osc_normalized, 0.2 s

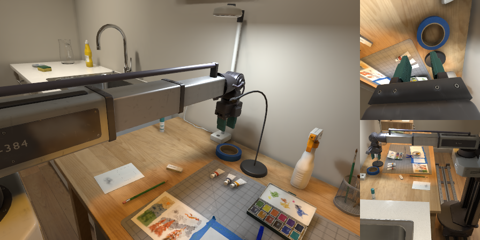R 816 7 153, 0 0 -100, 98 -18 0, 44. Camera 136 -388 502, 66 64 -40, 71 -70 5

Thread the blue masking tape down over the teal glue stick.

[0.001, 0.000, -0.013, 0.000, 0.000, 0.000, 0.07]
